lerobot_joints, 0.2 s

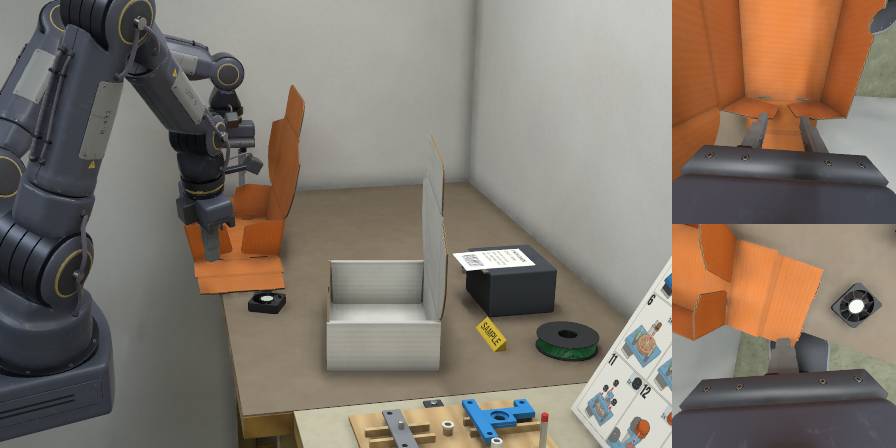R joints -33 22 -6 121 -17 34 38, 369 -39 920, 14 20 -97, 5 -98 -19, 0. L joints 23 38 28 76 -39 74 -97, 543 300 936, -2 1 -100, -94 35 2, 46. Torso joints 476. Base. Camera -162 -1395 1459, 47 82 -32, 87 -49 0
{"right_j1.pos": -33.1, "right_j2.pos": 22.0, "right_j3.pos": -5.5, "right_j4.pos": 121.4, "right_j5.pos": -16.7, "right_j6.pos": 34.4, "right_j7.pos": 37.9, "right_grip.pos": 0, "left_j1.pos": 22.6, "left_j2.pos": 38.4, "left_j3.pos": 28.5, "left_j4.pos": 76.1, "left_j5.pos": -39.4, "left_j6.pos": 74.5, "left_j7.pos": -97.1, "left_grip.pos": 42, "t1.pos": 475.9, "forward.pos": 0.0, "left.pos": 0.0, "turn_left.pos": 0.0}

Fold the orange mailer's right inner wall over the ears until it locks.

{"right_j1.pos": -36.0, "right_j2.pos": 24.3, "right_j3.pos": -14.9, "right_j4.pos": 132.4, "right_j5.pos": -20.2, "right_j6.pos": 15.1, "right_j7.pos": 52.6, "right_grip.pos": 0, "left_j1.pos": 22.8, "left_j2.pos": 39.1, "left_j3.pos": 28.0, "left_j4.pos": 76.4, "left_j5.pos": -39.6, "left_j6.pos": 73.6, "left_j7.pos": -96.4, "left_grip.pos": 29, "t1.pos": 475.7, "forward.pos": -0.1, "left.pos": 0.1, "turn_left.pos": 0.0}
